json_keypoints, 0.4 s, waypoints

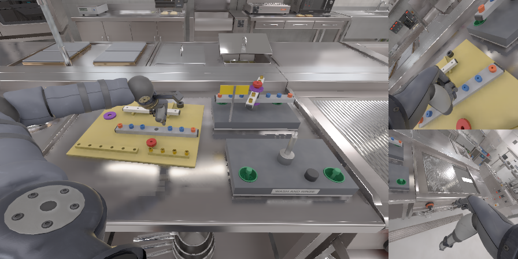R 459 -328 350, 0 0 -100, 100 0 0, 96, tips 15 -12 123, 21 106 124, 4 106 125, -13 107 122, -28 104 102. L 468 528 57, 0 0 -100, -84 -55 0, 0, tips 21 -44 80, 17 -49 125, 6 -44 75, -10 -40 66, -23 -38 59. Base. Head 41 39. Camera 116 57 499, 58 51 -64, 66 -75 0
{"right": {"points": [459.4, -327.8, 470.1, 401.2, -327.8, 350.2, 517.2, -327.8, 350.1], "thumb": [14.9, -12.0, 123.1], "index": [21.1, 105.6, 124.2], "middle": [3.9, 106.3, 125.3], "ring": [-12.6, 106.7, 121.6], "little": [-28.1, 104.4, 102.2]}, "left": {"points": [468.3, 527.7, 176.5, 459.4, 522.2, 56.6, 476.1, 533.1, 56.5], "thumb": [21.2, -43.8, 80.3], "index": [17.0, -49.4, 124.9], "middle": [5.9, -43.7, 74.6], "ring": [-10.0, -39.8, 65.9], "little": [-22.6, -38.4, 59.4]}, "base": [0.0, 0.0, 0.000], "head": [0.723, 0.689]}

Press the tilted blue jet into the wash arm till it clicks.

{"right": {"points": [457.2, -328.3, 470.3, 399.2, -328.2, 350.3, 515.2, -328.3, 350.3]}, "left": {"points": [421.9, 580.0, 186.5, 413.0, 574.7, 66.5, 429.9, 585.5, 66.5], "thumb": [21.6, -44.3, 80.6], "index": [16.8, -47.9, 124.5], "middle": [5.8, -43.4, 74.8], "ring": [-10.0, -39.5, 66.5], "little": [-22.6, -38.4, 59.3]}}
